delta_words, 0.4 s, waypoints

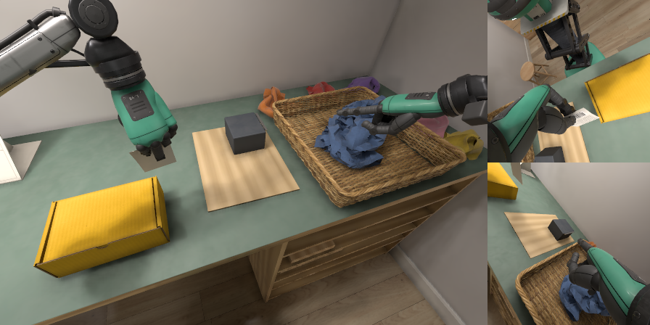R 303 325 381, -7 100 6, -70 -10 70, 0, tips 30 83 85, 27 146 94, 5 41 65, -10 38 58, -14 29 74. L -183 294 319, -17 91 38, -52 -41 75, 0, tips 15 -40 124, 24 -49 125, 6 -52 125, -10 -43 56, -22 -42 51. Base. Head 0 41. Camera 1338, 0 72 69, 100 0 0

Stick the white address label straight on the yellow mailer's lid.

R right 1 tipaway 0t500500500i500500500m500500500r500499500l503501499 L right 1 up 1 tipaway 0 open 1t502485495i499505498m499506497r500501501l501501501 B471561536
